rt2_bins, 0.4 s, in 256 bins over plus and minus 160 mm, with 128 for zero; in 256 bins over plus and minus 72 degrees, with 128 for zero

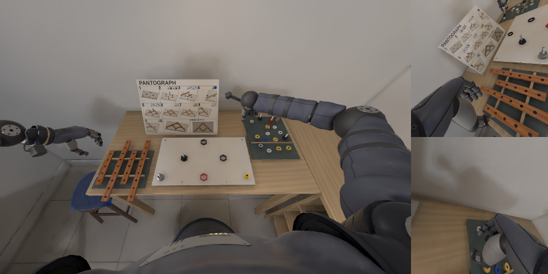R 626 -309 100, 0 0 -100, 76 -65 0, 20, tips 15 23 124, 15 71 126, 7 44 74, -10 40 66, -21 39 60. L 502 413 154, 0 0 -100, -74 67 0, 42, tips 15 -18 124, 21 -75 125, 4 -75 125, -12 -76 122, -28 -78 109. Base. Head -9 53. Camera 124 -11 640, 60 -9 -80, -15 -99 0

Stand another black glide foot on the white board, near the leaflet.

0 159 59 125 128 128 127 203 128 128 128 128 128 128 128 128 128 128 128 128 128 128 128 128 128 128 128 128 128 144 128 128 128 128 128 128 128 128 128 128 128 128 128 128 128 128 128 128 128 128
